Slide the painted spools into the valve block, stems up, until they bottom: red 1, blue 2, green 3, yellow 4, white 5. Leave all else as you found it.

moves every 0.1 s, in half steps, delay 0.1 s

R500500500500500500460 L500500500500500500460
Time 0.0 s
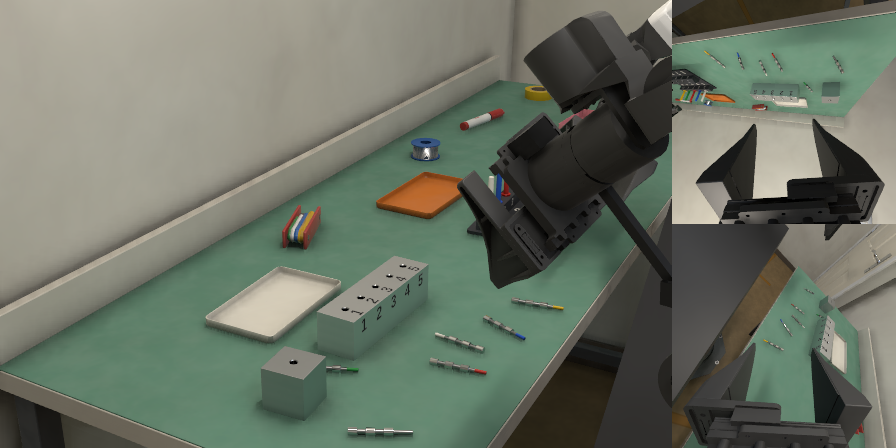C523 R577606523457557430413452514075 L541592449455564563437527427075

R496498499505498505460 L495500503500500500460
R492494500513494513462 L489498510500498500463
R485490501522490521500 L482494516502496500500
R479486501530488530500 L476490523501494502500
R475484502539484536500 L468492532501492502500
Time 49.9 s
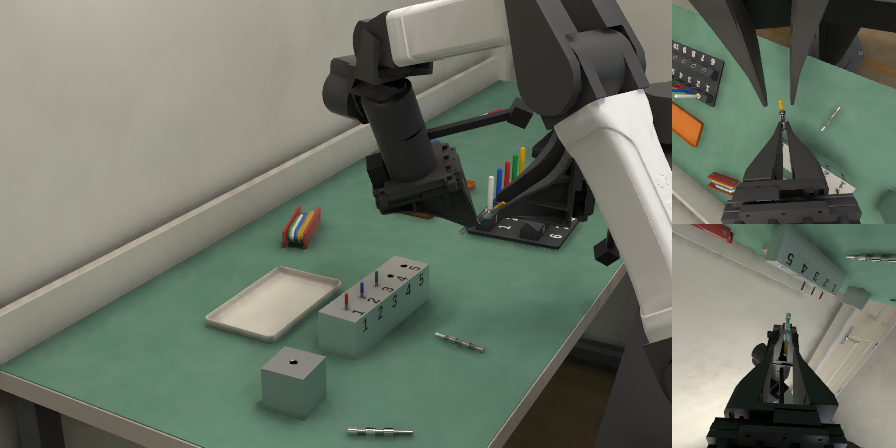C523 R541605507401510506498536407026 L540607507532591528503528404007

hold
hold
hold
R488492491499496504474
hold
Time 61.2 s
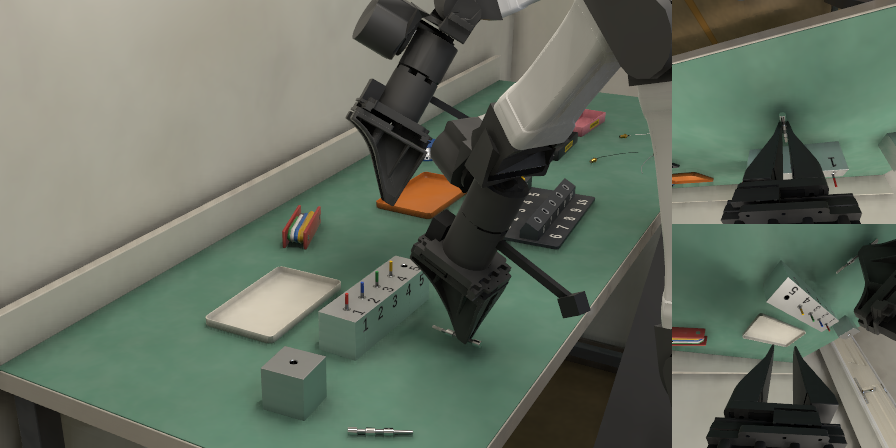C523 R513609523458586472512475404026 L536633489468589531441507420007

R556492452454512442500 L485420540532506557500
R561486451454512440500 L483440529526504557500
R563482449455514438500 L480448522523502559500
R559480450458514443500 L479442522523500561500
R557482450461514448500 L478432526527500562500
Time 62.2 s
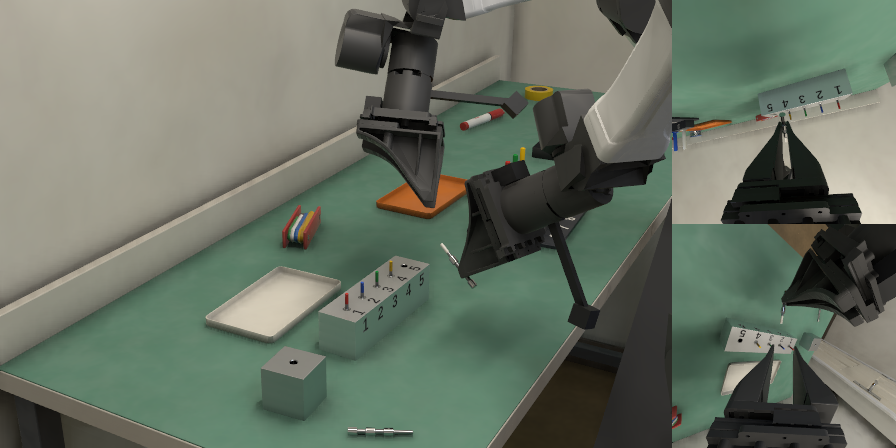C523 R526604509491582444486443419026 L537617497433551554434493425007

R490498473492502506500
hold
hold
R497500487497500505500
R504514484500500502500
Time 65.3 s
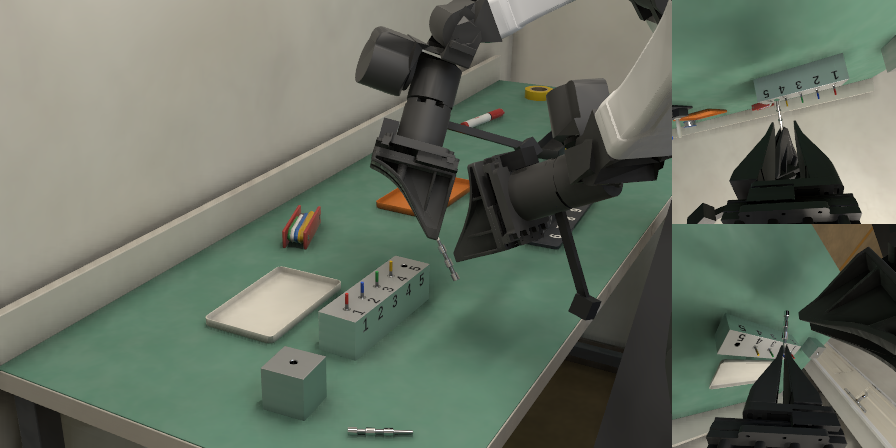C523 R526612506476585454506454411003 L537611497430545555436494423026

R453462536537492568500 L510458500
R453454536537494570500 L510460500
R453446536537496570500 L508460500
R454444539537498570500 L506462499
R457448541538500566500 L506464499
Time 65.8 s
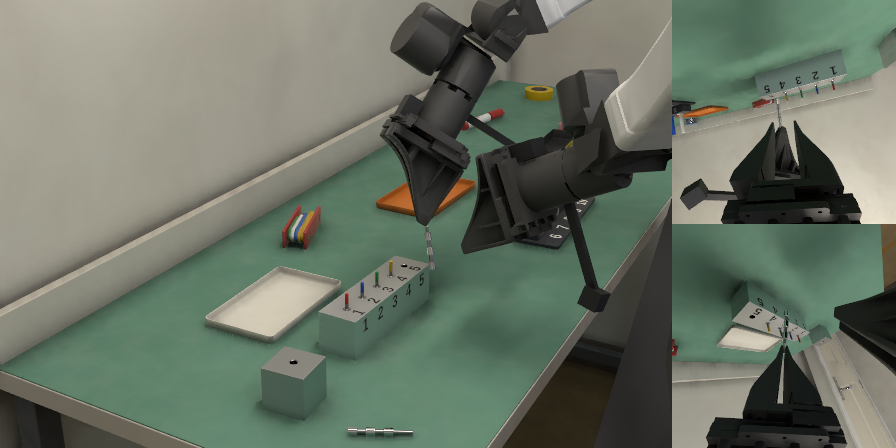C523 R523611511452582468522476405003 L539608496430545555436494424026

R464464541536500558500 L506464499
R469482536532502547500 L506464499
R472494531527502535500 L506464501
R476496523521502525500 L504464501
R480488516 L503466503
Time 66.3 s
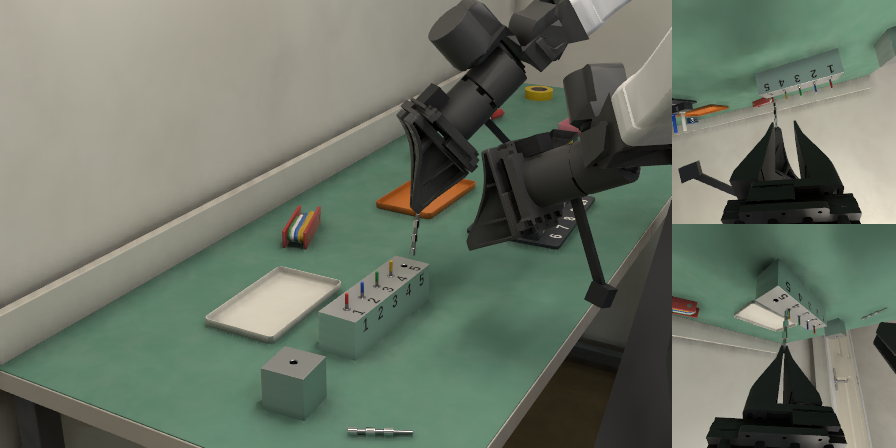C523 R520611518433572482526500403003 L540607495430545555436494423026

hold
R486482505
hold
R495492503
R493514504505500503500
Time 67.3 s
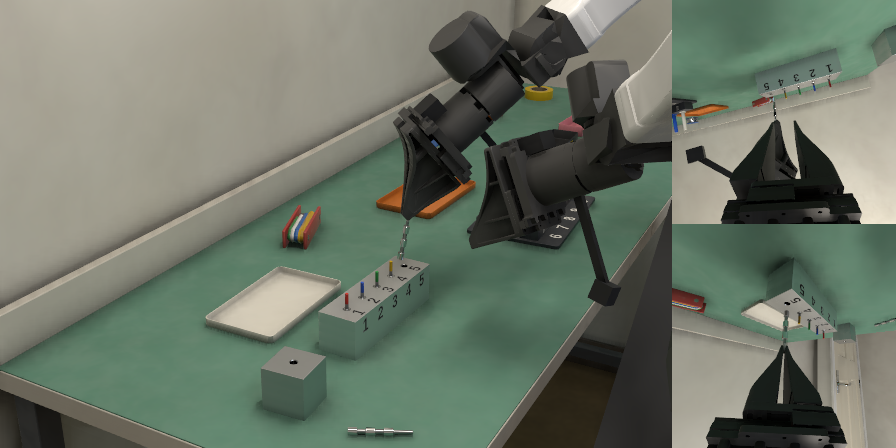C523 R518614519431571486525505403003 L540606495430546555436493423026

hold
hold
R511516507502500499500
R525512508501500496500
R535516508501500494500
R545522510503500486500
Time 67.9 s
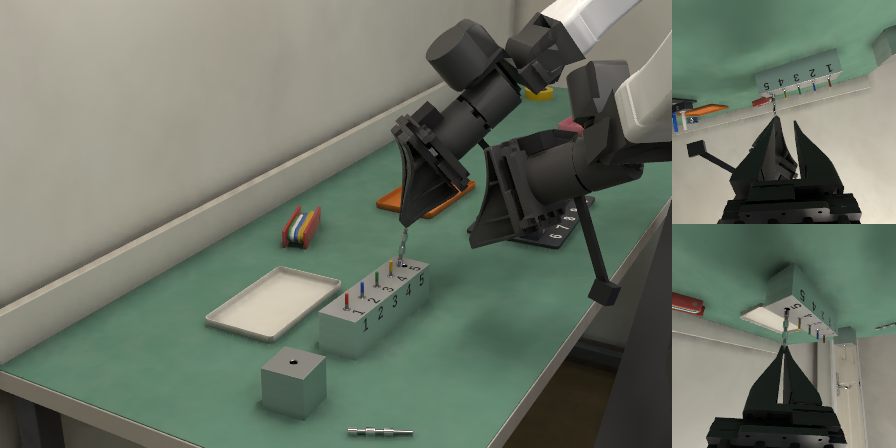C523 R518615520431570486525505403003 L540606495430546555436493423026

R545534510506500475500
R537544511508500465500
R535548510510500457500
R529548509511500453500
R533548510511500453500
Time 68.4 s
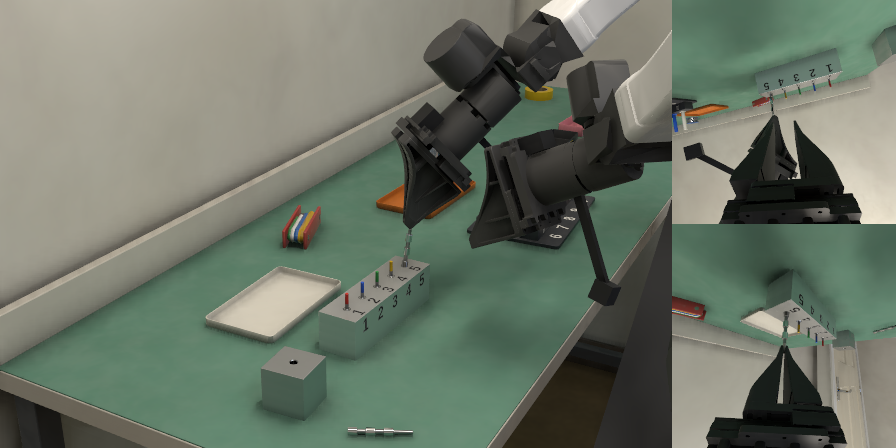C523 R518616520436576487526505404003 L540606495430546555436493423026

R535550510510500457500
R539550509509500463500
hold
hold
R540546511
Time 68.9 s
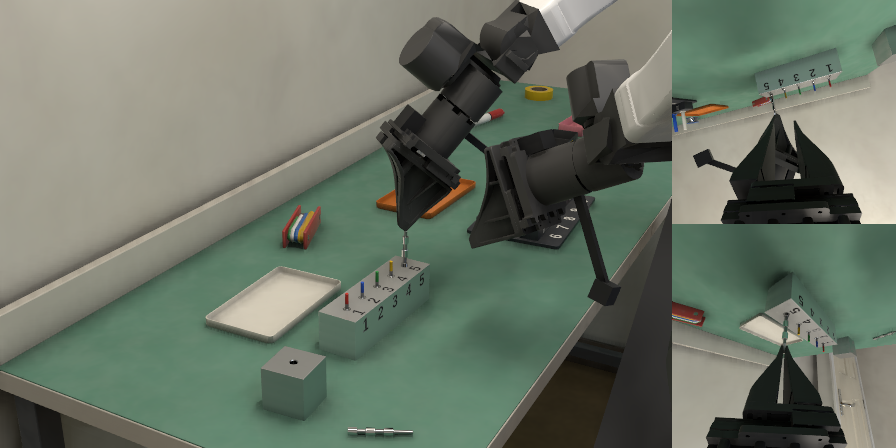C523 R517616519442581488526505404003 L540606495430546555436493423026

R542550512506500473506
R554572515509502469500
R566594515510500467500
R568604518
R565608519508498467500
R559608518507500469500
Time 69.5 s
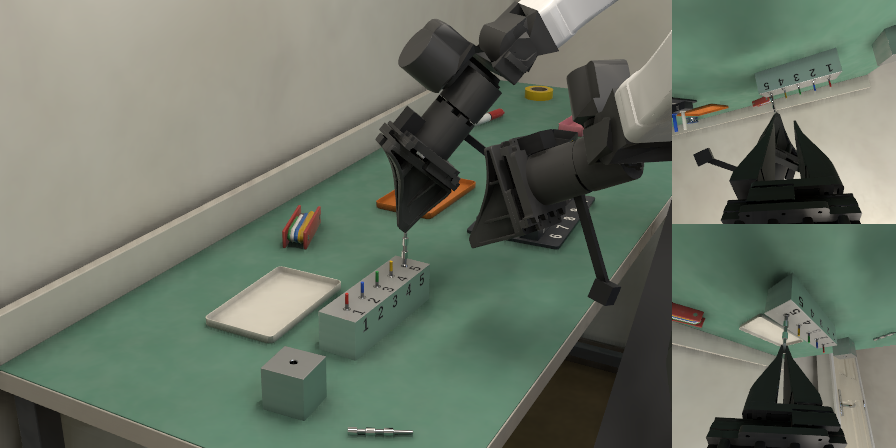C523 R517617519442581488526505404003 L540606495430546555436494423026

R555602513507502471500
hold
hold
hold
R552562514
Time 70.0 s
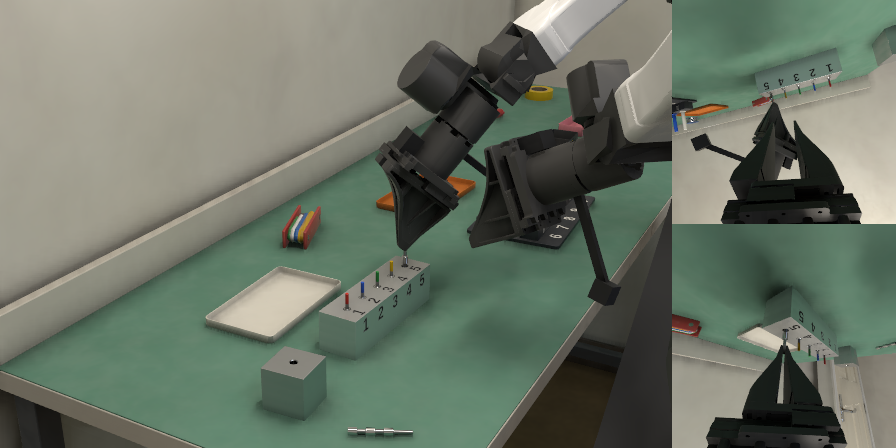C523 R518623519443581488526505404003 L540606495430546555436494423026

R550562514508502475500
R537564511505500481500
R523566507503500488500
R519568506502500490500
R518566504
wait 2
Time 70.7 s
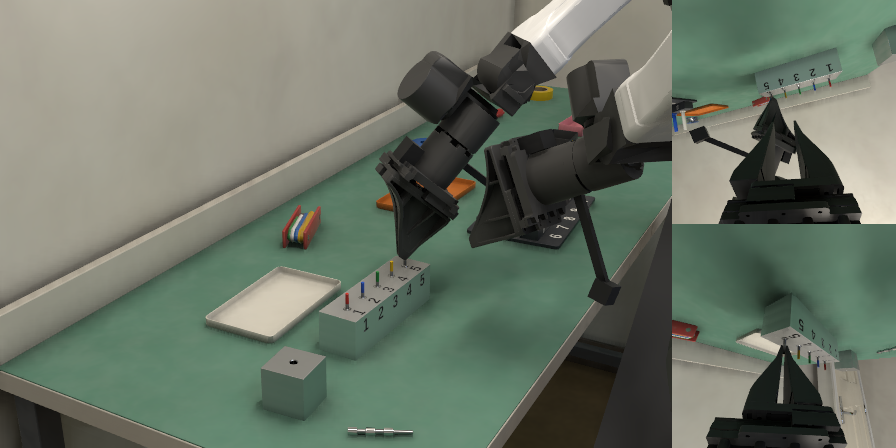C523 R517626519443581488526505404003 L540606495430546555436494423026

R519546506502500490513
hold
hold
hold
R512528503501500494510
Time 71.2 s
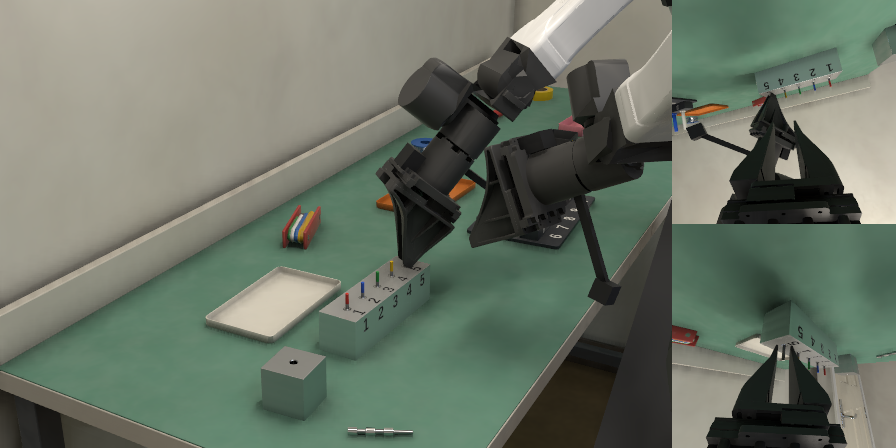C523 R518628519444582488526504404016 L540606495430546555436494423026

R509498504501500496500
R509464506500500500500
R508428510499502504500
R510390511499502506500
R524352510496498509500
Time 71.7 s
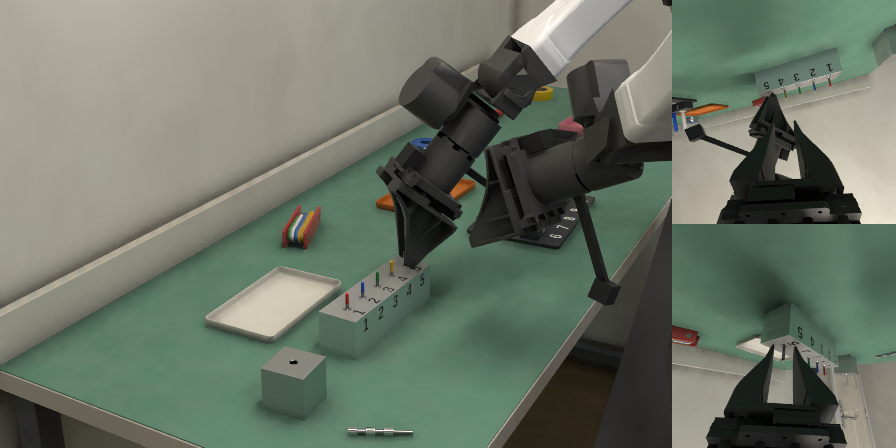C523 R519627520445583489526504404026 L540606495430546555436494423026

R535328510495496511500
R547334511496494509500
R555362513
R549410511
hold
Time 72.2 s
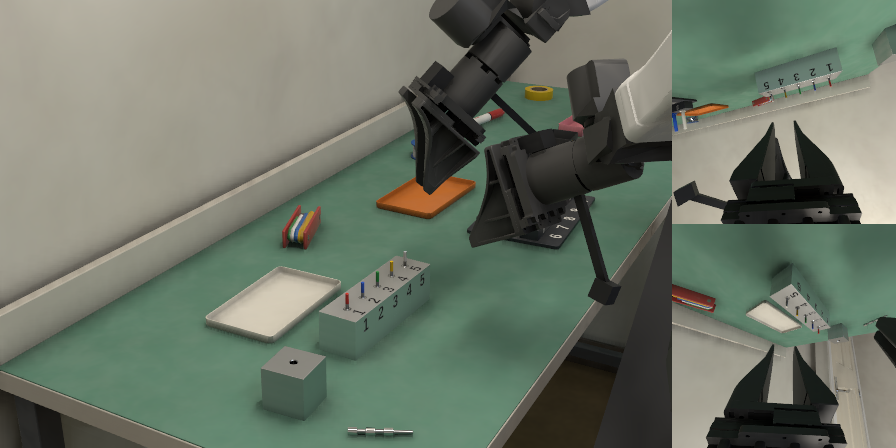C523 R524602521438578487527505404026 L540606495430545555436494423026

R529480507
hold
hold
R506480501
hold
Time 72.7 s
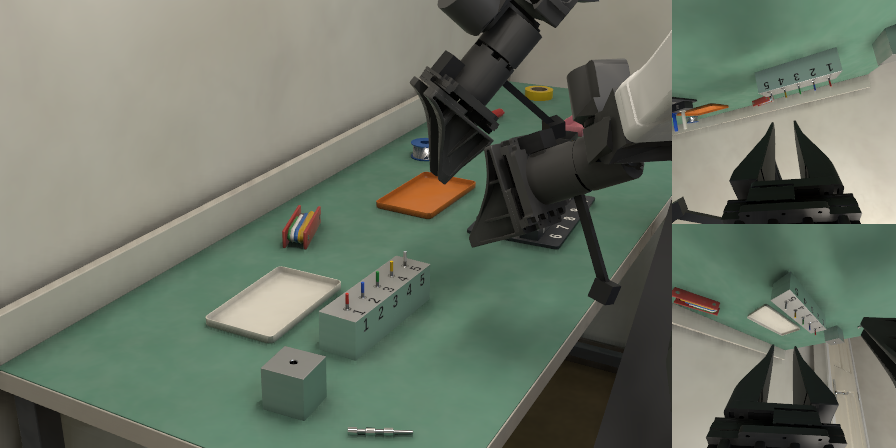C523 R528600522442580487527504404026 L540606495430545555436494423026

hold
hold
hold
hold
hold
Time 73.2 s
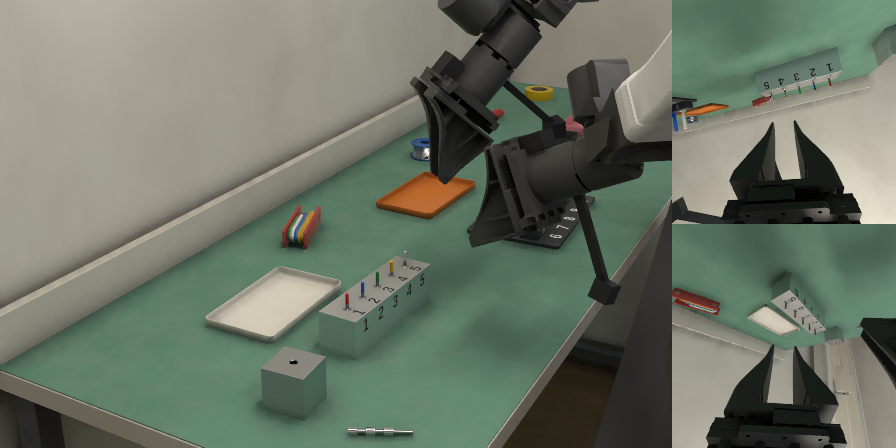C523 R528601522442581487527504404026 L540606495430545555436494423026

hold
hold
hold
hold
hold
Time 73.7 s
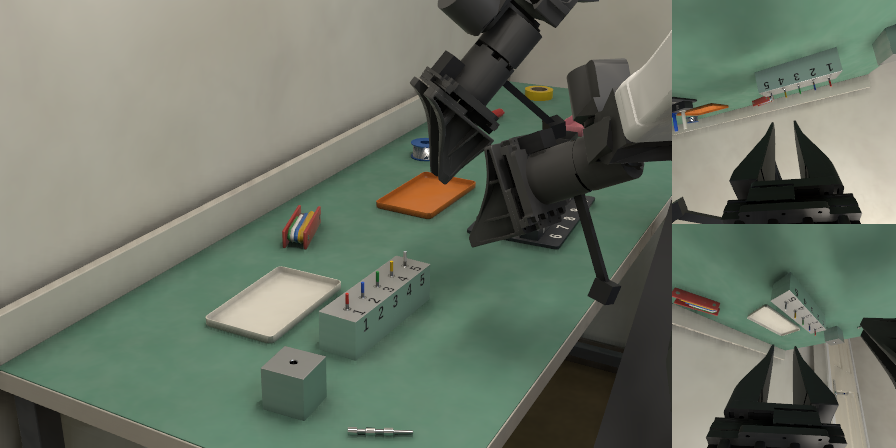C523 R528600522442581487527504404026 L540606495430545555436494423026

done
